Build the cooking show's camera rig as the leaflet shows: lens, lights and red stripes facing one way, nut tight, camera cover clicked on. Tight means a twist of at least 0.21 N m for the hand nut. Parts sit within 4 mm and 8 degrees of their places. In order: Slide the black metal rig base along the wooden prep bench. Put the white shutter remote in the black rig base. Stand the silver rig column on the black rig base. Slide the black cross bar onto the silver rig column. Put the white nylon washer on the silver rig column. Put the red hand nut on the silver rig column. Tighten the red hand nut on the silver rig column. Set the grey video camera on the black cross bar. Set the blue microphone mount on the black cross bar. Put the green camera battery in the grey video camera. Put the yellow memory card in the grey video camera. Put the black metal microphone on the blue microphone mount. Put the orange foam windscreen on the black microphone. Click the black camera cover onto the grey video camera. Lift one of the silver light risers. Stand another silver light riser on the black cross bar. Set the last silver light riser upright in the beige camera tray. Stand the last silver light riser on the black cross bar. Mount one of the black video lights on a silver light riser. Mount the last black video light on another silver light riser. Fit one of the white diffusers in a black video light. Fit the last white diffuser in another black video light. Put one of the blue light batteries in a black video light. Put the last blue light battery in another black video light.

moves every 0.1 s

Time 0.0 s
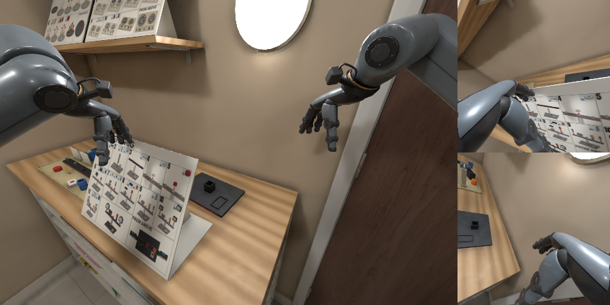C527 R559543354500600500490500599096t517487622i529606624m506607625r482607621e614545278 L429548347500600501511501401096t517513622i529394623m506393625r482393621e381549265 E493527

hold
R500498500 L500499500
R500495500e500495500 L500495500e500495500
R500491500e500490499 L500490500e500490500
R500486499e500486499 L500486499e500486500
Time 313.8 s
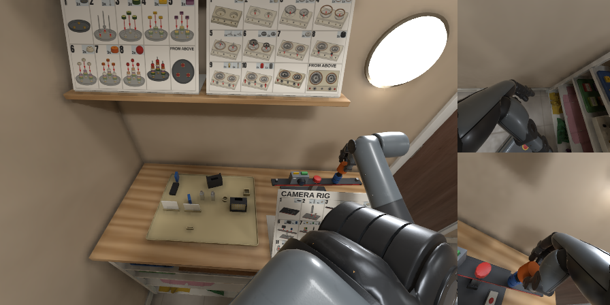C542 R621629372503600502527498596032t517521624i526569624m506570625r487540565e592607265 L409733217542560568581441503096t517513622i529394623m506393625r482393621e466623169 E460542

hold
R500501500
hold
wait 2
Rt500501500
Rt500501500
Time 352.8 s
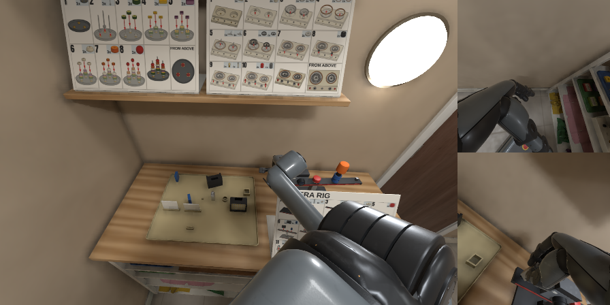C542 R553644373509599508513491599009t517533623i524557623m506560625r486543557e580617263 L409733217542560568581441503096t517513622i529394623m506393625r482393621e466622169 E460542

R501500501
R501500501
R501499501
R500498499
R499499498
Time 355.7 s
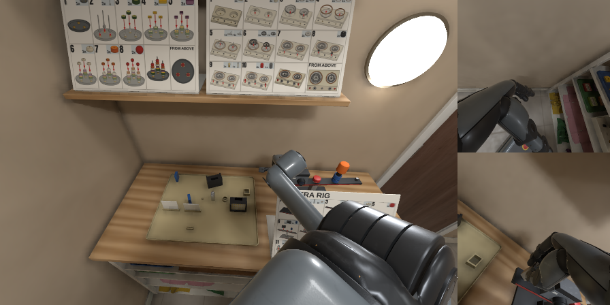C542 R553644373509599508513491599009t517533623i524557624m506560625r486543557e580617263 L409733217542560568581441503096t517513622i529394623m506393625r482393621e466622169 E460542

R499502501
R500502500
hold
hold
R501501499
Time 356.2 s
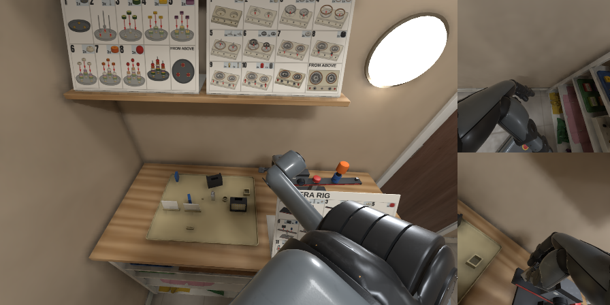C542 R553644373509599508513491599009t517533623i524557624m506560625r486543557e580617263 L409733217542560568581441503096t517513622i529394623m506393625r482393621e466623169 E460542

R502500500
R503500501
R502500501
R501499500
R501499499
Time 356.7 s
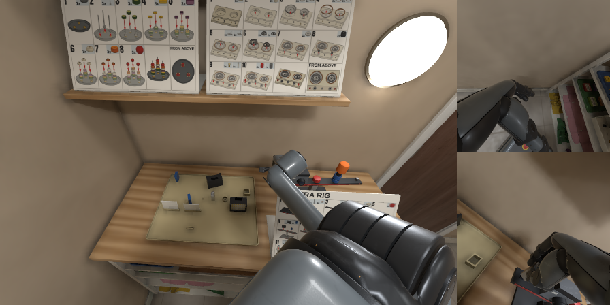C542 R553644373509599507513491599009t517533623i524557624m506560625r486543557e580617263 L409733217542560568581441503096t517513622i529394623m506393625r482393621e466622169 E460542

R501499499
R501498499
R500499499
hold
R500501500
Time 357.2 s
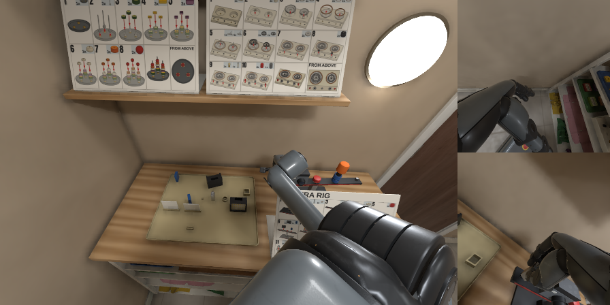C542 R554644372509599508513491599009t517533623i524557624m506560625r486543557e580616263 L409733217542560568581441503096t517513622i529394623m506393625r482393621e466622169 E460542

R500502500
R500502500t499508498i500499499
R500502500
R500502500
R499502500
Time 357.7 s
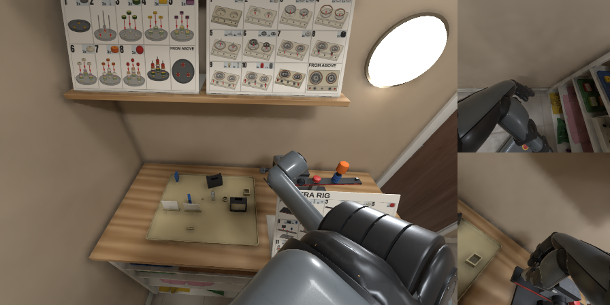C542 R554644372509599508513491599010t517532623i524556624m506560625r486543557e580617263 L409733217542560568581441503096t517513622i529394623m506393625r482393621e466622169 E460542

R500502501
hold
hold
R500503500
R500502500
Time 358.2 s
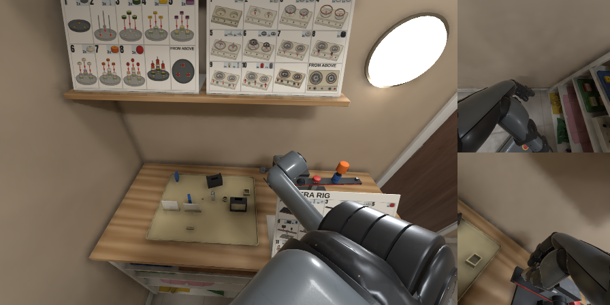C542 R554644373509599508513491599009t516532623i524556624m506560625r486543557e580617263 L409733217542560568581441502096t517513622i529394623m506393625r482393621e466623169 E460542

R500501500
R500500500
hold
R500501500
R500502499
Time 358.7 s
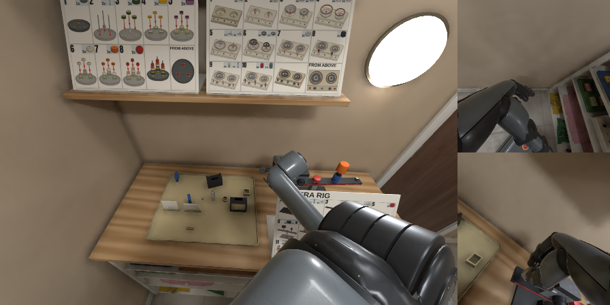C542 R553644372509599508513491599010t516532623i524556624m506560625r486543557e580617262 L409733217542560568581441503096t517513622i529394623m506393625r482393621e466622169 E460542

hold
R499502500
hold
R499500500
R499501500
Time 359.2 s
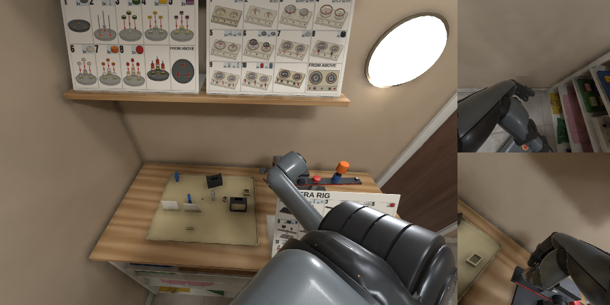C542 R553644372509599508513491599010t516532623i524556624m506560624r486543557e580617262 L409733217542560568581441503096t517513622i529394623m506393625r482393621e466622169 E460542

hold
hold
R500502500
hold
R498500500
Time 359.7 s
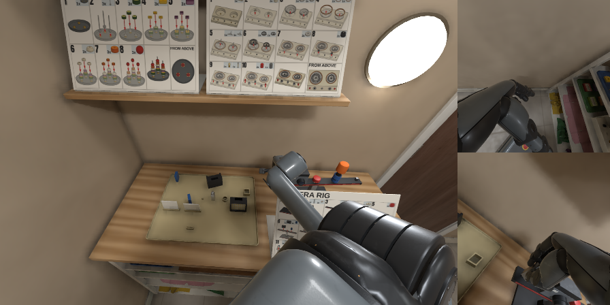C542 R553644372509599508513491599010t516532623i524556624m506560624r486543557e580617262 L409733217542560568581441502096t517513622i529394623m506393625r482393621e466622169 E460542

R499500501
hold
R501501501t500510497
R501502500
R500503500
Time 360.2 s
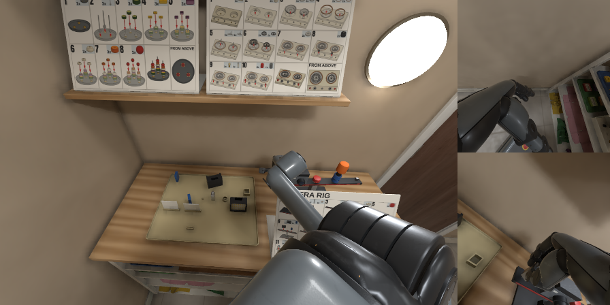C542 R553644372509599508513491599009t517532623i524556624m506560624r486543557e580617263 L409733217542560568581441503096t517513622i529394623m506393625r482393621e466622169 E460542

R500502500
R499501501
hold
R500501501
hold
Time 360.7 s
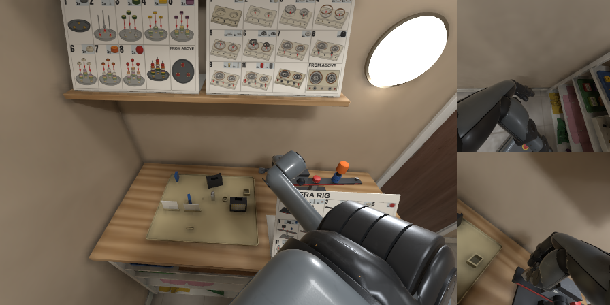C542 R553644372509599508513491599009t517533623i524556624m506560624r486543557e579617263 L409733217542560568581441503096t517513622i529394623m506393625r482393621e466622169 E460542

hold
hold
R499501501
R499500503
R499500503
R499499501
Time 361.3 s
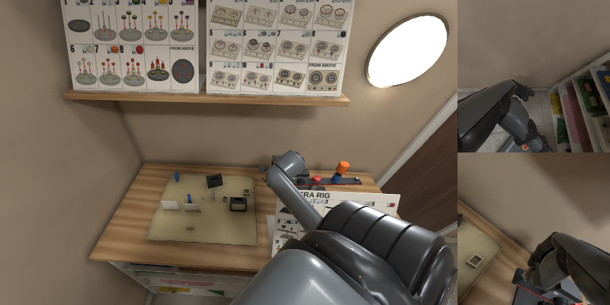C542 R552644373509599508513491599009t517533623i524556624m506560625r486543557e579617264 L409733217542560568581441503096t517513622i529394623m506393625r482393621e466622169 E460542

R501499501
hold
R500501500
hold
hold
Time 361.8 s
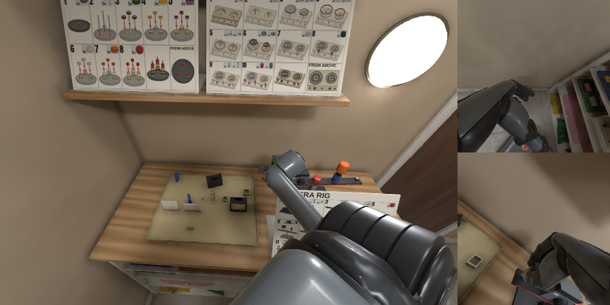C542 R552644373509599508513491599009t517533623i524556624m506560625r486543557e579617264 L409733217542560568581441503096t517513622i529394623m506393625r482393621e466622169 E460542

R500502500
R501502499
hold
R501501500
R502500501
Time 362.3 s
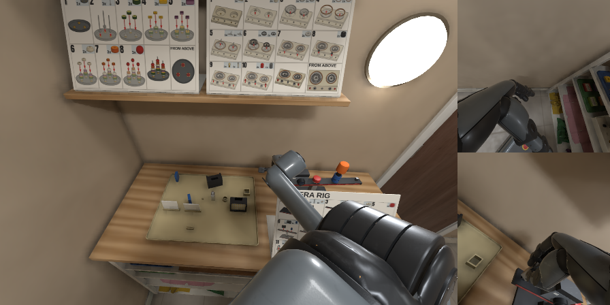C542 R553644373509599508513491599009t517533623i524556624m506560625r486543557e579617263 L409733217542560568581441503096t517513622i529394623m506393625r482393621e466622169 E460542

hold
R502500501
R502499500
R502499500
R501500500
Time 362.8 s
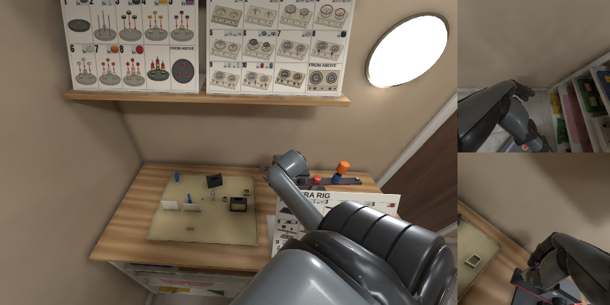C542 R553644373509599507513491599009t517533623i524556624m506560625r486543557e580617263 L409733217542560568581441503096t517513622i529394623m506393625r482393621e466622169 E460542

R500501500
R499502500
hold
hold
R500502500
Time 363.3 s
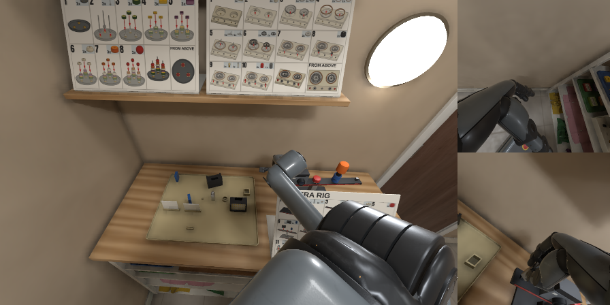C542 R553644373509599508513491599009t517533623i524556624m506560625r486543557e579617263 L409733217542560568581441503096t517513622i529394623m506393625r482393621e466622169 E460542

R500501499
R501500499
R501500500
R501499499
hold
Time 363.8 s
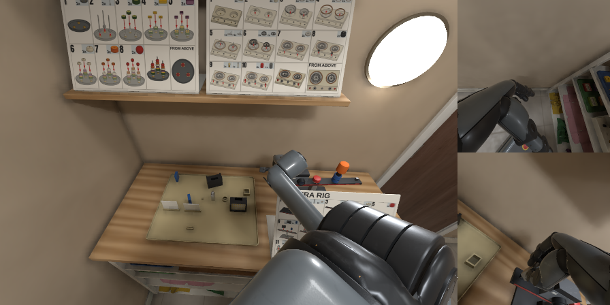C542 R554644373509599508513491599009t517533623i524556624m506560625r486543557e580617263 L409733217542560568581441503096t517513622i529394623m506393625r482393621e466622169 E460542

R500499499
R500498499
R500498499
R500500499
hold
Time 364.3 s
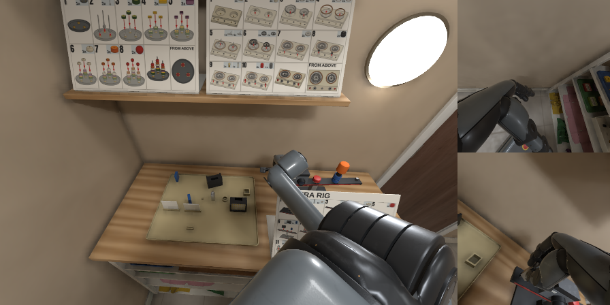C542 R554644372509599508513491599009t517533623i524556624m506560625r486543557e580617262 L409733217542560568581441503096t517513622i529394623m506393625r482393621e466622169 E460542

R500502500
hold
R500502500
Rt501509498
hold
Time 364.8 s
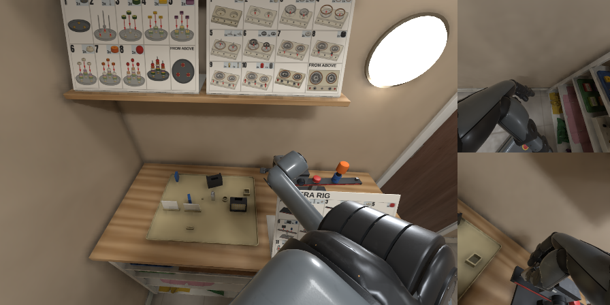C542 R554644372509599508513491599009t517533623i524556624m506560625r486543557e580617262 L409733217542560568581441503096t517513622i529394623m506393625r482393621e466622169 E460542

R500502501
hold
R500503501
hold
R501502500
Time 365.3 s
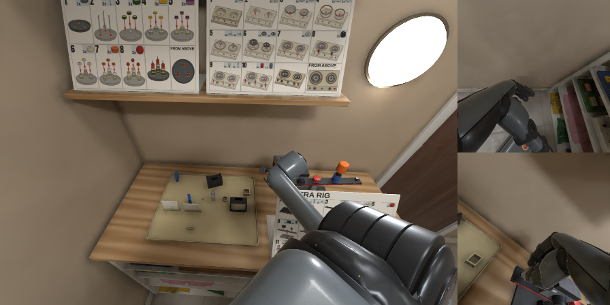C542 R554644373509599508513491599009t517533623i524557624m506560625r486543557e580617263 L409733217542560568581441502096t517513622i529394623m506393625r482393621e466623169 E460542

hold
hold
R500502501
hold
Rt499509497
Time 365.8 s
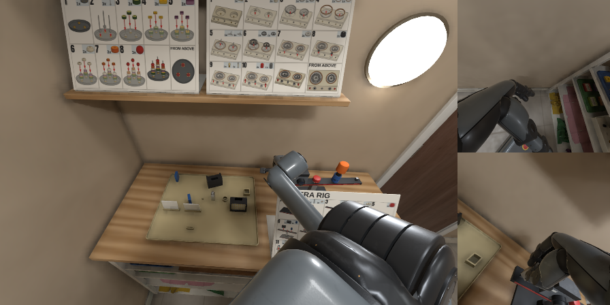C542 R554644373509599508513491599009t518533623i524557624m506560625r486543557e580617262 L409733217542560568581441502096t517513622i529394623m506393625r482393621e466622169 E460542

hold
R500501500
hold
R500502501
hold
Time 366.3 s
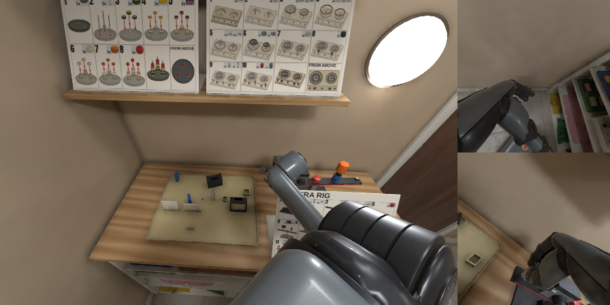C542 R554644373509599508513491599009t517533623i524557624m506560625r486543557e579617262 L409733217542560568581441503096t517513622i529394623m506393625r482393621e466622169 E460542

R500500499
hold
R500500500
R499499499
R498499499
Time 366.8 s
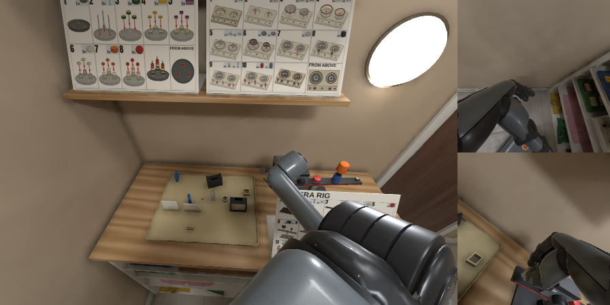C542 R553644372509599508513491599009t517533623i524557624m506560625r486543557e579617262 L409733217542560568581441503096t517513622i529394623m506393625r482393621e466622169 E460542

hold
R499501500
R500502500
R500502500
R501502500
hold
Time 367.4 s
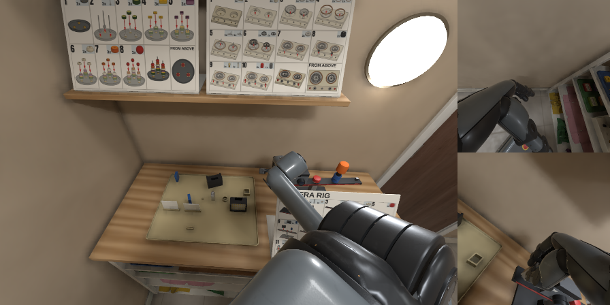C542 R553644372509599508513491599009t517533623i524557624m506560625r486543557e579617262 L409733217542560568581441503096t517513622i529394623m506393625r482393621e466622169 E460542

R501501500
R500500500
hold
R499500501
R498499501t498509498
R499500500
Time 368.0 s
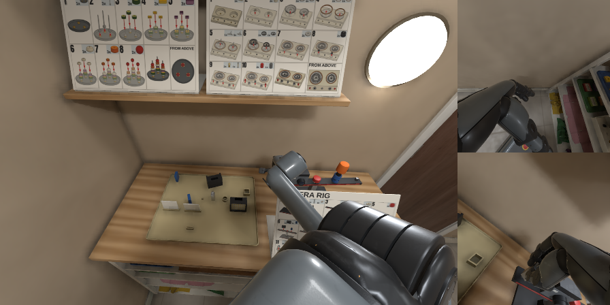C542 R553644372509599507513491599009t517533623i524557624m506560625r486543557e579617262 L409733217542560568581441503096t517513622i529394623m506393625r482393621e466622169 E460542

hold
R500501499
R500502499
R500502500
hold
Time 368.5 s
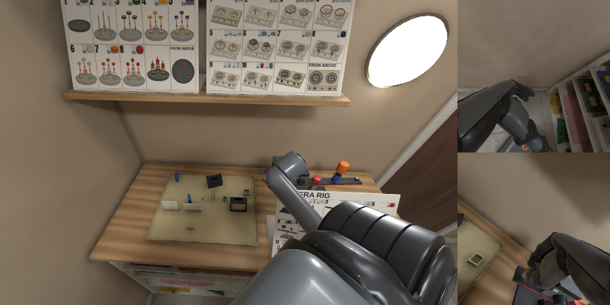C542 R553644372509599508513491599010t516533624i524556624m506560625r486543557e579617262 L409733217542560568581441503096t517513622i529394623m506393625r482393621e466622169 E460542

R501501501
R500500502
R499499502
hold
hold
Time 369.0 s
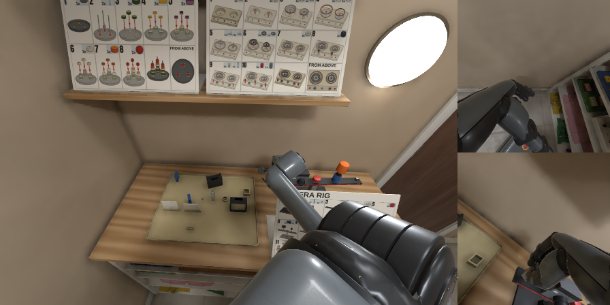C542 R552644372509599507513491599010t516532624i524556624m506560625r486543557e579617262 L409733217542560568581441503096t517513622i529394623m506393625r482393621e466622169 E460542

hold
R500498500
R500496500t500510497i500501500
R500494500
R500493500
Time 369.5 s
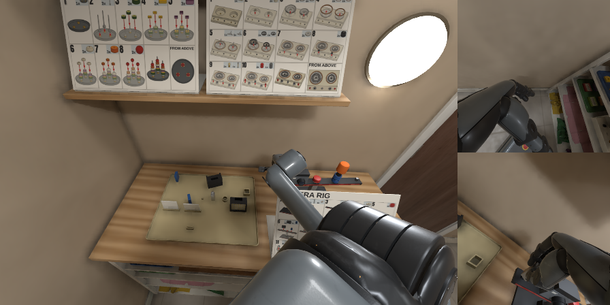C542 R552642372509599508513491599010t516533623i524557624m506560625r486543557e579617263 L409733217542560568581441503096t517513622i529394623m506393625r482393621e466622169 E460542

R500494500
hold
Rt502509498i500497500m500492497
R500499500
hold
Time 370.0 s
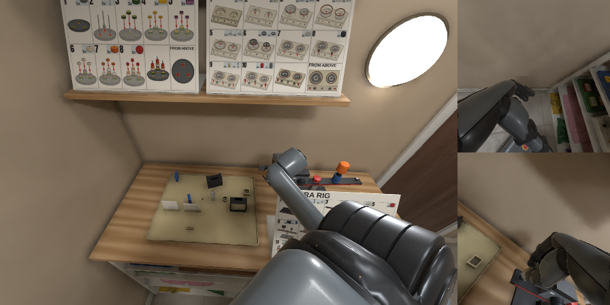C542 R552641372509599508513491599009t518533624i524556624m506560625r486543557e579617263 L409733217542560568581441503096t517513622i529394623m506393625r482393621e466622169 E460542

hold
Rt499509497
Rt498506498i500500499m500494497
hold
R501500501499501505500t499506498
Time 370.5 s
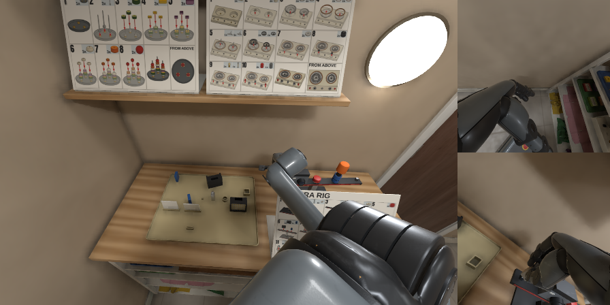C542 R552641372508599507513492599010t517532624i524556623m506560625r486543557e579617263 L409733217542560568581441503096t517513622i529394623m506393625r482393621e466622169 E460542

R503501502499501510500
R503502502499501512500
R503502501498501512500
R502501501499500508500
R501501500t500507498
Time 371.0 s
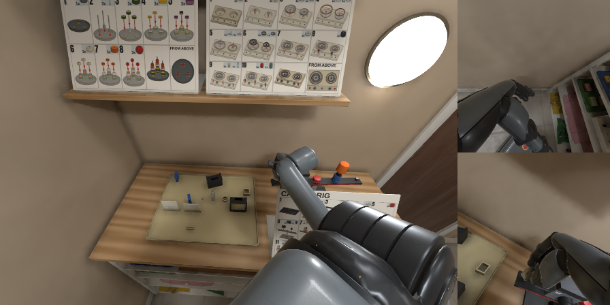C542 R553642373489599505515496599010t517532623i524556623m506560625r486543557e578617262 L409733217542560568581441503096t517513622i529394623m506393625r482393621e466622169 E460542

R500503500i500499500
R500503500t500508498
R500503500
R500504500
R500505500t499508498
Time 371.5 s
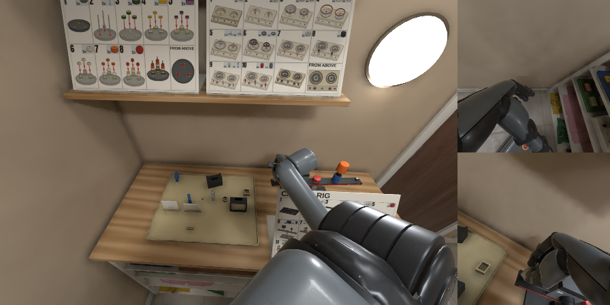C542 R553644373490599506515496599009t517533623i524556623m506560625r486543557e578618261 L409733217542560568581441503096t517513622i529394623m506393625r482393621e466622169 E460542

R500505500
R500500500i500499500
Rt499509498i500498500m500493498
hold
Rt500509497i500498499
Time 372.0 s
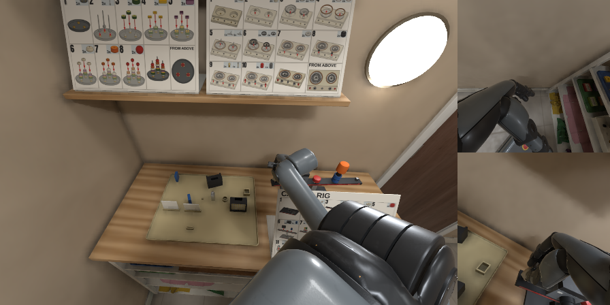C542 R553644373490599506515496599009t517533624i524556624m506560625r486543557e578618261 L409733217542560568581441503096t517513622i529394623m506393625r482393621e466622169 E460542

hold
hold
R500500500i500499500m500493497
R501497500t500508498m500494497
R501494500
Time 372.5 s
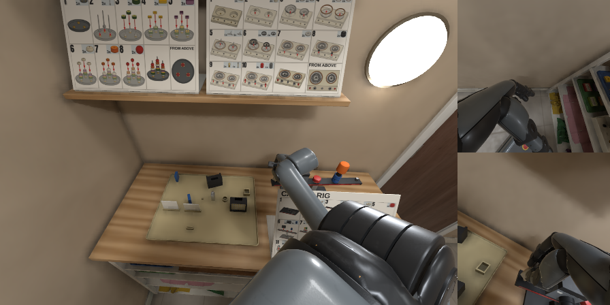C542 R553643373490599505515496599009t517533623i524556624m506560625r486543557e578618261 L409733217542560568581441503096t517513622i529394623m506393625r482393621e466622169 E460542

R500493500
R499494500
hold
hold
hold
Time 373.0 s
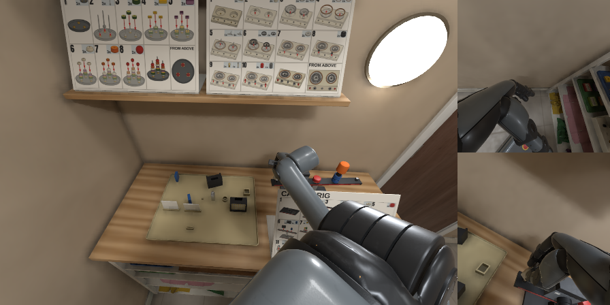C542 R553641373490599505515496599009t517533623i524556624m506560625r486543557e579617262 L409733217542560568581441503096t517513622i529394623m506393625r482393621e466622169 E460542

R499500500499503501500
R497500501498508503500
R496501501498509503500
R498502501498505502500
hold
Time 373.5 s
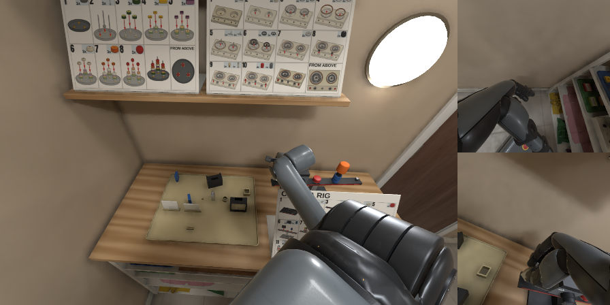C542 R552642373486599504525500597009t517533623i524556624m506560625r486543557e575619264 L409733217542560568581441503096t517513622i529394623m506393625r482393621e466622169 E460542

R501502500500500500500
R501503500
R500504500
R499504500
R499504500
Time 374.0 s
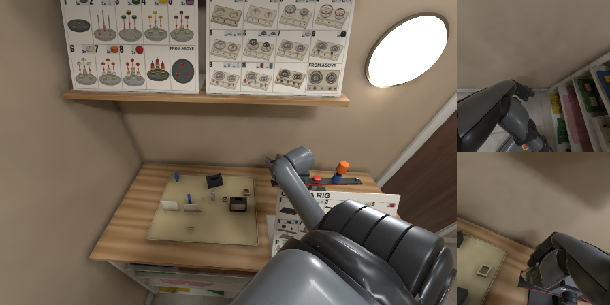C542 R552643373486599504525500597009t517533623i524556624m506560625r486543557e575620263 L409733217542560568581441503096t517513622i529394623m506393625r482393621e466622169 E460542

R500504500t500506498i500500499m500494498
R501505500i500499499
R501500500t499507498
Rt499508498i500498500
hold
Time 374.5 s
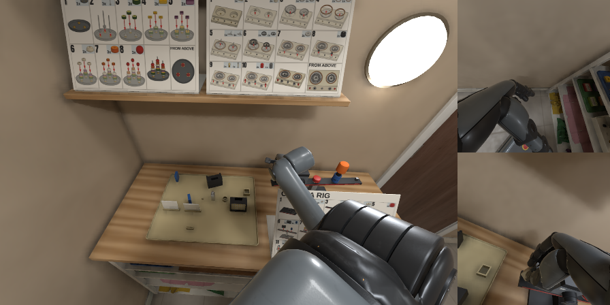C542 R552644374486599504525500597009t517533623i524555623m506560625r486543557e575620263 L409733217542560568581441503096t517513622i529394623m506393625r482393621e466622169 E460542

hold
hold
hold
Rt500506499i500500499
hold
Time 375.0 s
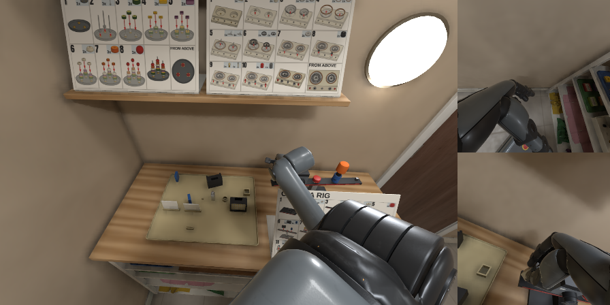C542 R552644374486599504525500597009t517532623i524555623m506560625r486543557e575620263 L409733217542560568581441503096t517513622i529394623m506393625r482393621e466622169 E460542

R500501500
R500502500t500508498i500499500
R500501500t500509498i500498500
R501500501t500509497m500493497
R501500501
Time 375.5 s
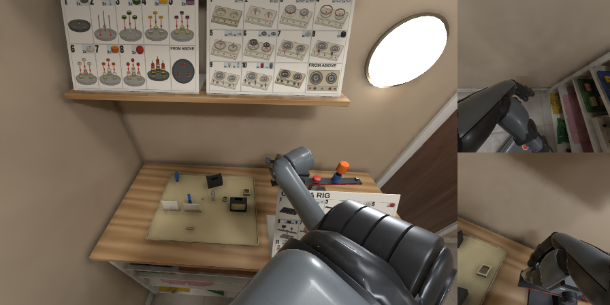C542 R552643374486599504525500597009t517533623i524555623m506560625r486543557e575620263 L409733217542560568581441503096t517513622i529394623m506393625r482393621e466622169 E460542

R501499500t500507498m500494498
Rt500505499i500499500
R499499499
R499500499
R499501500m500495498
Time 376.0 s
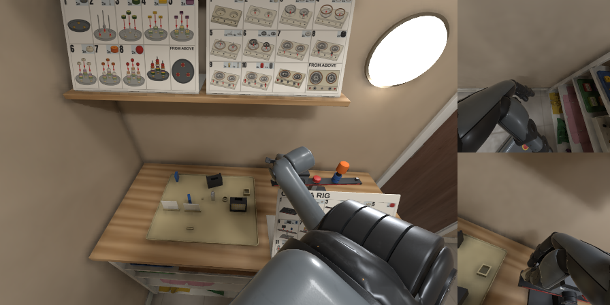C542 R552643373486599504525500597010t517532624i524555624m506560625r486543557e575620263 L409733217542560568581441503096t517513622i529394623m506393625r482393621e466622169 E460542

R500502500
R500502500
R501502500
Rt499508498
R500501500t499509497i500499499m500494497
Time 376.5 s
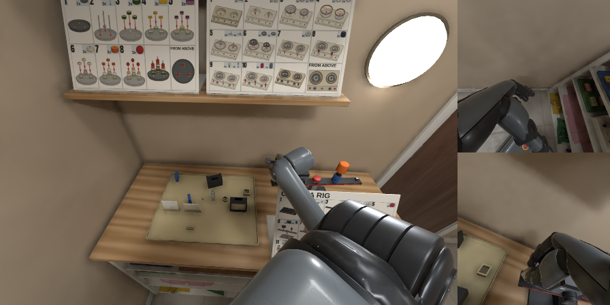C542 R552644373486599504525500597009t517532624i524555624m506560625r486543557e575620263 L409733217542560568581441503096t517513622i529394623m506393625r482393621e466622169 E460542

R499500501t499510497i500498499
hold
R500499502t500506499i501500500m500495498
R500499502
hold
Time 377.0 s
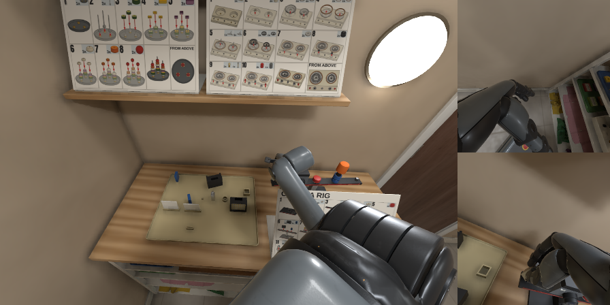C542 R552643374486599504525500597009t517532624i524556623m506561625r486543557e575620264 L409733217542560568581441503096t517513622i529394623m506393625r482393621e466622169 E460542

R500501500
hold
R500502500
R501502500
R500502499
Rt500508498i500499500m500494498
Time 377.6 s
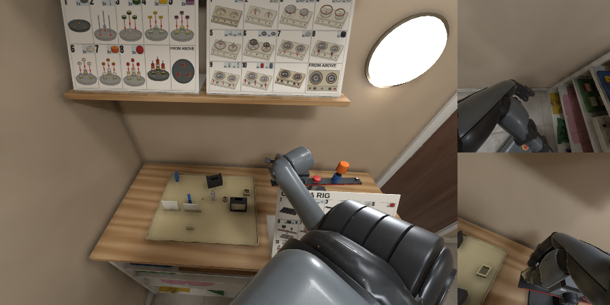C542 R552644374486599504525499597009t517532624i524556623m506561625r486543557e575620264 L409733217542560568581441503096t517513622i529394623m506393625r482393621e466622169 E460542

R500502500t500509497i500498499
Rm500493497
R500502500
hold
R500502500m500493498
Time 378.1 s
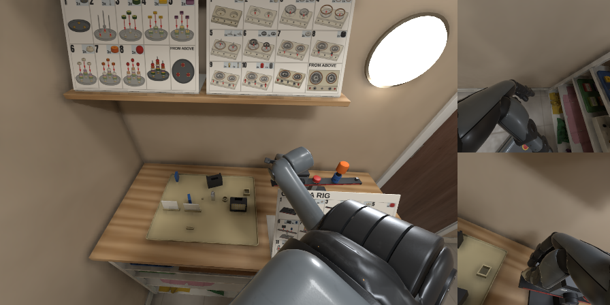C542 R552644374486599504525499597009t517533623i524555623m506560625r486543557e575620263 L409733217542560568581441503096t517513622i529394623m506393625r482393621e466622169 E460542

hold
hold
R500501500
R501500500
hold
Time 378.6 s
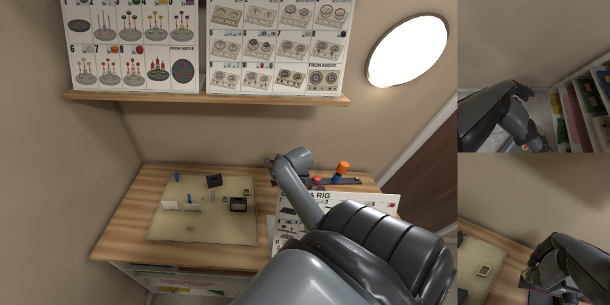C542 R552644374486599504525500597009t517533623i524555623m506560625r486543557e575620263 L409733217542560568581441503096t517513622i529394623m506393625r482393621e466622169 E460542

R500499500t500507498i500499500m500494497
R499499499t500506498
Rt500506499i500500501m500495498
R498499499
R498498500
